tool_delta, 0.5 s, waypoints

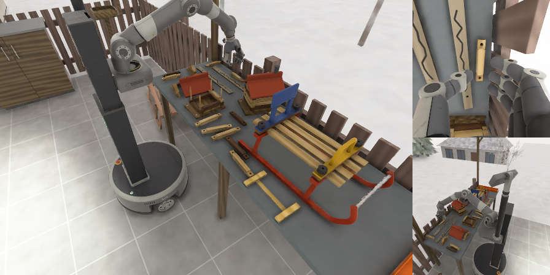R 191 734 1540, 21 97 12, 86 -24 45, 31, tips 0 -28 176, 30 26 178, 0 26 178, -30 26 178. Base. Camera 867, -1 69 72, 100 2 0

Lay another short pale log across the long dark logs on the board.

R500499605495499500501t500501500i500500500m500500500r500500500 B500500500
